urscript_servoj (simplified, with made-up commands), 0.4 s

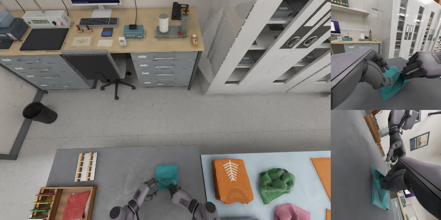R joints -49 -5 102 88 -50 -155, 114 -43 844, 61 26 -75, 10 91 40, 0, tips 14 39 126, 20 46 124, 5 50 127, -12 43 55, -28 40 51. L joints -51 -1 107 94 -42 -71, 116 46 884, 11 -72 -68, -94 14 -31, 23, tips 15 -27 125, 22 -66 125, 5 -65 125, -11 -40 66, -27 -37 60. Torso joints 642. Base. Camera 220 -2 1732, 41 -1 -91, -3 -100 0
right: servoj([-0.8487, -0.0857, 1.7855, 1.5336, -0.8773, -2.6994])
right: rq_move(255)
right: set_thumb([0.014, 0.039, 0.126])
right: set_index([0.020, 0.046, 0.124])
right: set_middle([0.005, 0.050, 0.127])
right: set_ring([-0.012, 0.043, 0.055])
right: set_little([-0.028, 0.040, 0.051])
left: servoj([-0.8837, -0.0227, 1.8728, 1.6397, -0.7329, -1.2473])
left: rq_move(193)
left: set_thumb([0.015, -0.027, 0.125])
left: set_index([0.022, -0.066, 0.125])
left: set_middle([0.005, -0.065, 0.125])
left: set_ring([-0.011, -0.040, 0.066])
left: set_little([-0.027, -0.037, 0.060])
set_torso([0.642])
set_base([0.000, 0.000, 0.0000])

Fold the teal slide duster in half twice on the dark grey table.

right: servoj([-0.8289, -0.0558, 1.7867, 1.5246, -0.8771, -2.6854])
right: set_thumb([0.016, 0.056, 0.120])
right: set_index([0.020, 0.041, 0.122])
right: set_middle([0.005, 0.042, 0.123])
right: set_ring([-0.012, 0.042, 0.056])
right: set_little([-0.027, 0.039, 0.051])
left: rq_move(192)
